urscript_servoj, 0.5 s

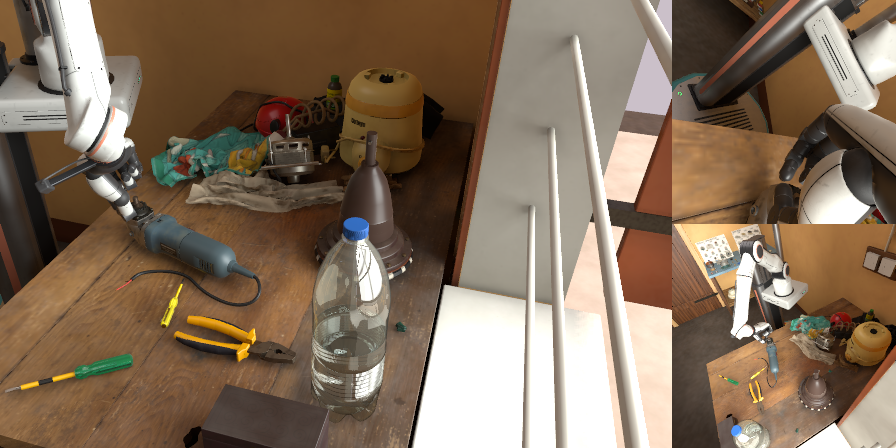R joints 74 42 96 -24 99 130, 201 -402 825, 25 14 -96, -45 89 1, 0, tips 24 53 154, 26 80 157, 9 62 104, -14 57 94, -31 56 83. Torso joints 534. Base. Camera 442 -1478 1511, 14 81 -56, 99 -15 3
servoj([1.2942, 0.7348, 1.6778, -0.4192, 1.7246, 2.2690])
rq_move(255)
set_thumb([0.024, 0.053, 0.154])
set_index([0.026, 0.080, 0.157])
set_middle([0.009, 0.062, 0.104])
set_ring([-0.014, 0.057, 0.094])
set_little([-0.031, 0.056, 0.083])
set_torso([0.534])
set_base([0.000, 0.000, 0.0000])

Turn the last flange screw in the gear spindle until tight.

servoj([1.3759, 0.7004, 1.7384, -0.2174, 1.6422, 2.4646])
set_thumb([0.025, 0.058, 0.153])
set_index([0.027, 0.075, 0.155])
set_middle([0.009, 0.062, 0.103])
set_ring([-0.014, 0.057, 0.091])
set_little([-0.030, 0.056, 0.084])
